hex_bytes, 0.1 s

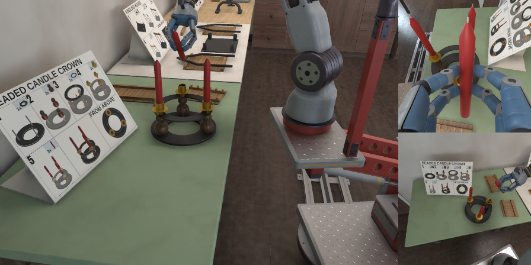R -68 386 1226, -14 67 -73, -98 0 19, 15, tips 18 -12 147, 18 19 146, -18 17 147, -18 -14 146. Base. Camera 644, 0 52 86, 100 0 0

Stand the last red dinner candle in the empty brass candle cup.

81C7D28997F3A30805FE9800800800800800800800800800800800800800800800
